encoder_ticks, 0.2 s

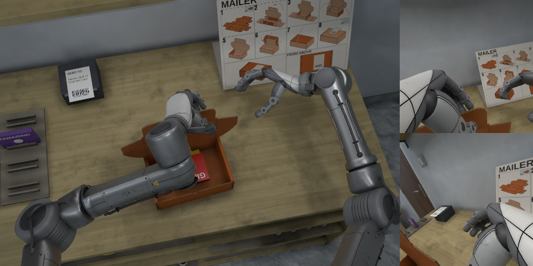R joints 41 50 -17 69 110 -69 2, 719 -320 186, -25 78 -57, 95 32 2, 75, tips 11 5 134, 25 97 135, 6 97 135, -11 98 131. L joints 64 13 -56 100 23 -84 95, 663 -172 271, 11 -45 -88, -99 -8 -9, 19, tips 16 -33 134, 25 -69 136, 7 -68 135, -11 -67 132. Torso joints 755. Base. Camera 162 -68 1298, 40 -8 -91, -20 -98 0
2515,2616,1850,2829,3298,1258,2074,75,11,5,134,25,97,135,6,97,135,-11,98,131,2780,2194,1412,3184,2306,1091,3133,19,16,-33,134,25,-69,136,7,-68,135,-11,-67,132,755,0,0,2048

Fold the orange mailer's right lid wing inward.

2586,2566,1833,2722,3271,1246,2041,75,11,5,134,25,97,135,6,96,135,-11,97,131,2756,2191,1396,3177,2281,1111,3135,16,16,-34,134,25,-67,136,7,-67,135,-11,-66,132,755,0,0,2048
